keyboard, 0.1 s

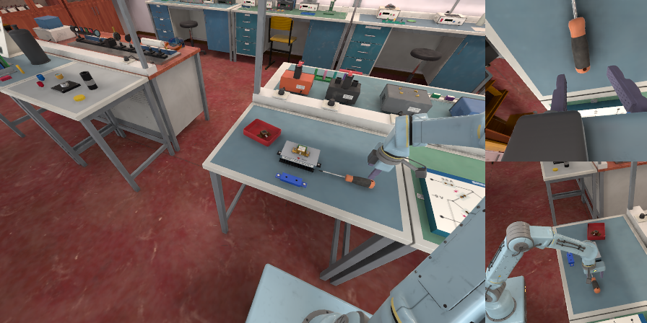R 445 507 391, -1 100 1, 43 0 90, 56. Camera 599, 0 75 67, 100 0 0

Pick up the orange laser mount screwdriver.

> d2 f5 s2
